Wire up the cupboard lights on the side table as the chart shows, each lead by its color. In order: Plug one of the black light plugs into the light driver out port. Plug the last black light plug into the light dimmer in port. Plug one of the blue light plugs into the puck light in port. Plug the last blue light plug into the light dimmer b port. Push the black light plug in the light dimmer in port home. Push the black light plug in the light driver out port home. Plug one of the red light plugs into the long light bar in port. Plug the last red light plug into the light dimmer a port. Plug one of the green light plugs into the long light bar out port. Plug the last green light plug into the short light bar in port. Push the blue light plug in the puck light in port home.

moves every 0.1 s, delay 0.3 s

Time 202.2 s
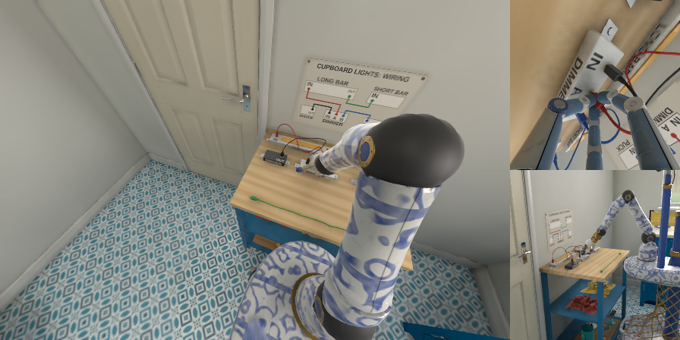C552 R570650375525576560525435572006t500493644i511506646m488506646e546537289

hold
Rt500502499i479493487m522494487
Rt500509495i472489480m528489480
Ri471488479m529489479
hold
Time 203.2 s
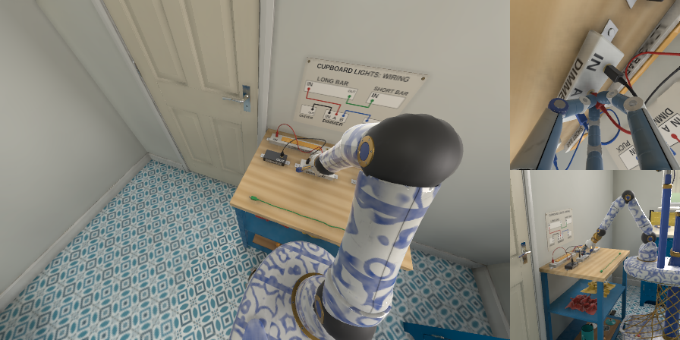C552 R570650375525576560525435572004t500495644i511506645m489505645e546537289

R501511502
R501510502t500505498
R501500501t500512492i477487484m524487484
R501500502
hold
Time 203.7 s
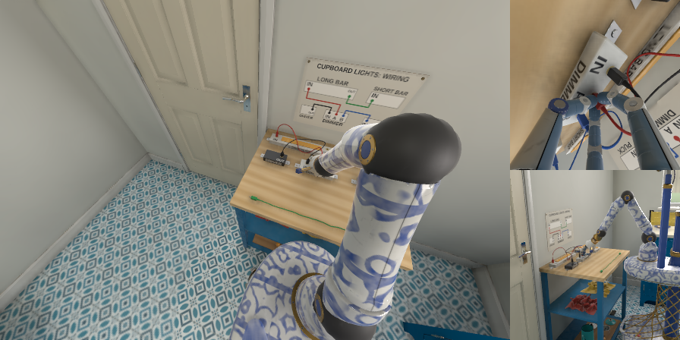C552 R571652376525575561525434571004t500496643i511506645m489506645e547538291

hold
Rm524489484
hold
Rt500508495i484492491m516492491
R500500501t500502499i496498498m504498498
R500499500t500499500i501500500m499500500
Rt500499500i501501500m499501500
R499497499t500498500i501501500m499501500
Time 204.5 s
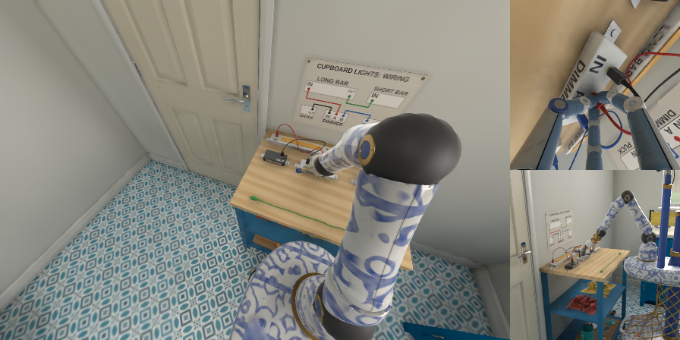C552 R570651375525576560525435572004t500495643i511505645m488505645e546538290

R496490494t500498500i501501500m499501500
R492481487t500490501i506504500m495504500
R484474480t500488502i506505500m493506500
R482475479t500489502m495505500
R487485486500501501500t500493502i502502501e478493479
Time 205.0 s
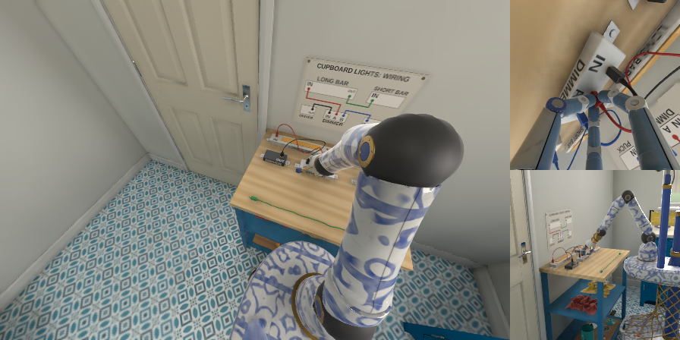C552 R569649373525576560525435572011t500492644i514507646m485506646e544535285

Ri501501501m500501500e483499494
R501500500t500498501
Re489502501
Rt500499500
R500501500
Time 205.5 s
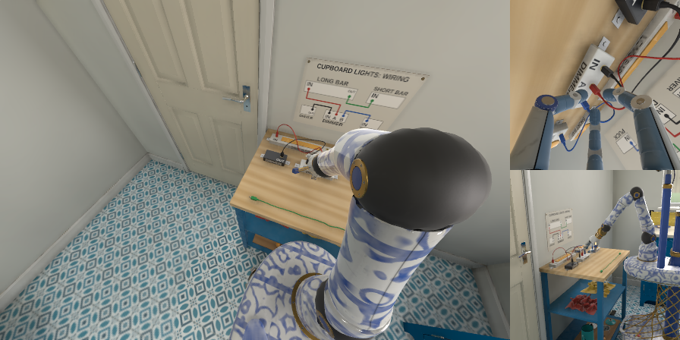C552 R564640367525576560526435572029t500478646i520511647m480512646e535532276

Re492502502
R501500499499500499500
R500500499499500499500
hold
hold
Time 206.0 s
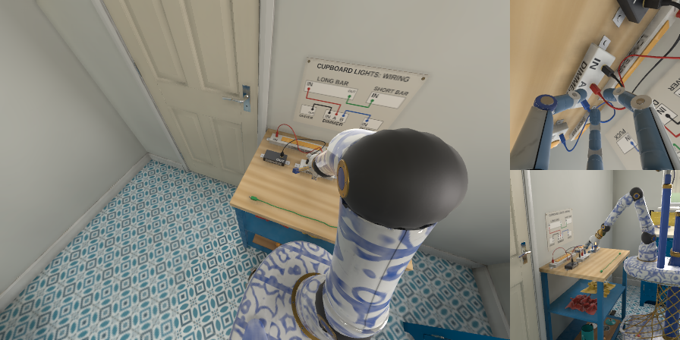C552 R564641367524576560525435572030t500477646i520511647m480512646e530533277

Re494502501
R500499500
R501499500500501500500
R501499500t500498500i501501500m499500501e493501501
R491494492500504506500t500495500i505503500m496502501e506494486
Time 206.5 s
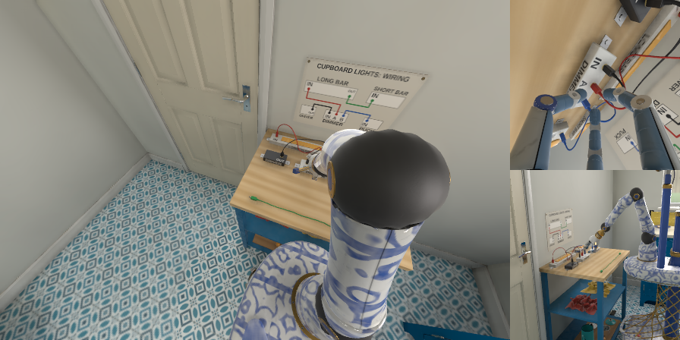C552 R564640367525576560525436572030t500477646i520511647m480512646e529533277

R477485480500509515500e525485466
R470481474499513522500m497502500e537483458
R469484475497515524500i501501500e538488463
R469489478496515525500e531493470
R470490479496516525500
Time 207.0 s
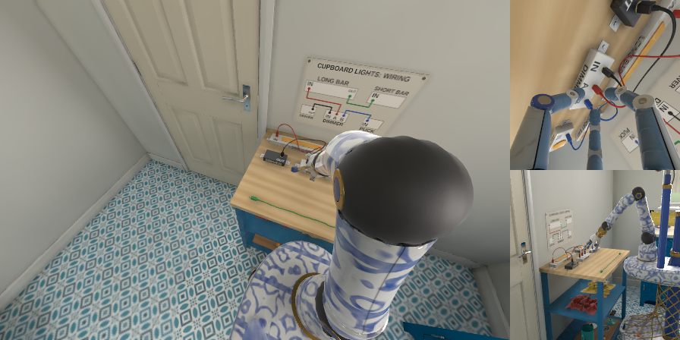C552 R558636362519579558540440569038t500473646i524514647m477513647e536529266

R470492480495516525500
R470495481493516525500
R470497483492517525500
R471498484491517525500
R472500485490517524500
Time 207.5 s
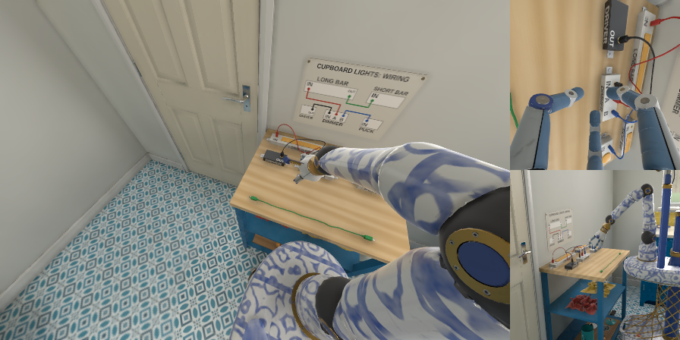C552 R543631351499587549578470555040t500472646i524514647m476514647e547527255

R473501485490517523500
R472502486489517523500
R473504487488517523500
R473506488487517522500
R473508489486517521500
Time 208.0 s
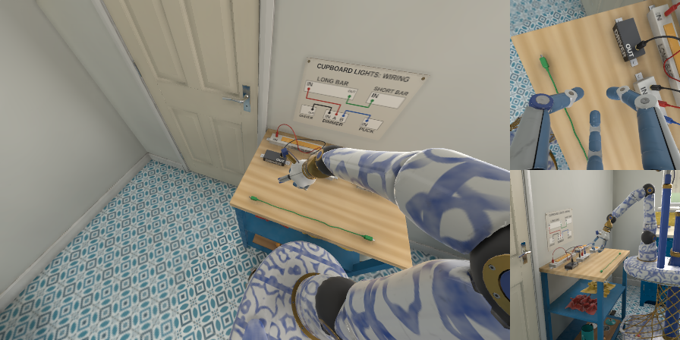C552 R528632342476589539595513528040t500472646i524514647m476514647e548527253

R473511489485516521500
R474514491484516520500
R476517493486514518500
R479520495488512515500
R483521498492507510500e474509528
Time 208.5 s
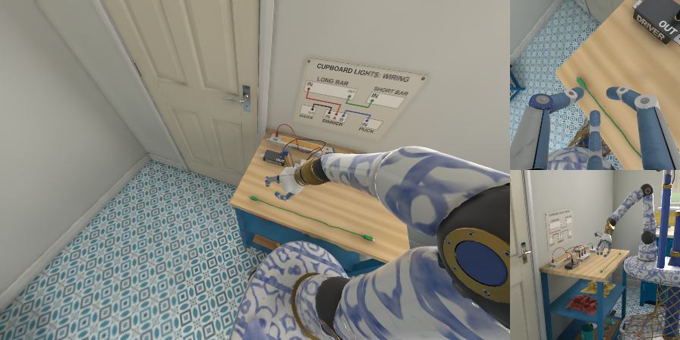C552 R514637336454584527586550492040t500472646i524514647m476514647e542528260

R488521500
R493514500
R498506500
hold
hold
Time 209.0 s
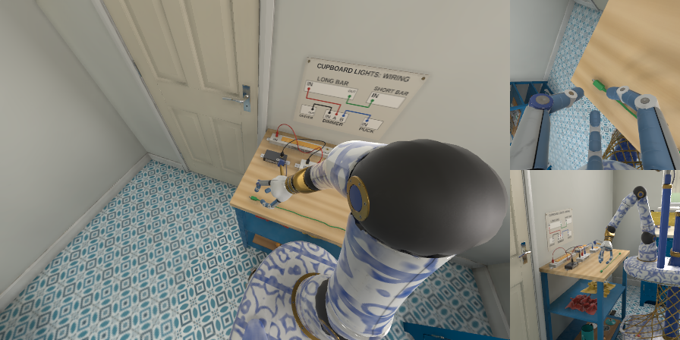C552 R505647333443579522574561471040t500472646i524514647m476514647e531532273

R497502501t500501500i499499500m501499500
R494504503501500501500t500505500i496497500m505497500
R492506504501500502500
R491507505501500503500t500501500i497498499m503498499
R491509505502499503500t500505498i493496497m507496497
